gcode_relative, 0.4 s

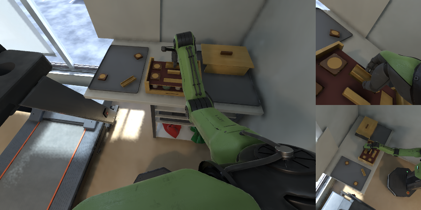R 682 -268 101, 0 -1 -100, 95 -30 0, 26, tips 15 28 124, 23 69 125, 6 68 125, -10 43 56. Base. Camera 117 -18 601, 52 -14 -84, -26 -97 0

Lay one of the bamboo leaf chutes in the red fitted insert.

G91 G1 X-2.1 Y0.2 Z-2.2 A-0.5 B0.1 C0.5 S11.1
